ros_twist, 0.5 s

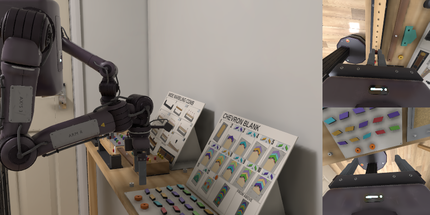R 360 -104 124, 0 0 -100, 0 -100 0, 110. L 295 449 114, 0 0 -100, 99 16 0, 8. Base. Camera 229 -1284 531, 16 97 -17, 99 -17 -1

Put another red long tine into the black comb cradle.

right_twist: {linear: {x: 0.000, y: 0.000, z: 0.000}, angular: {x: 0.00, y: 0.00, z: 0.00}}
right_gripper: {position: 0.110}
left_twist: {linear: {x: 0.001, y: 0.000, z: -0.019}, angular: {x: 0.00, y: 0.00, z: 0.00}}
left_gripper: {position: 0.000}
cmd_vel: {linear: {x: 0.000, y: 0.000}, angular: {z: 0.000}}
